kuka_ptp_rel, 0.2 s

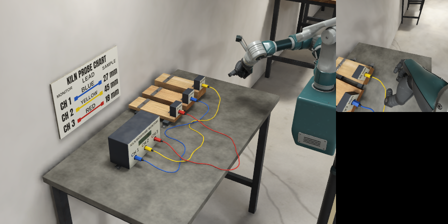R joints 116 69 -111 125 -116 87 -20, 522 -270 1011, 56 31 -76, 5 -94 -35, 31, tips 15 15 108, 16 79 109, 6 43 74, -10 40 66, -21 39 60. Torso joints 644. Base. Camera -171 1414 1957, 45 -71 -54, -85 -53 -1

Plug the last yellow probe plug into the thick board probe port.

END
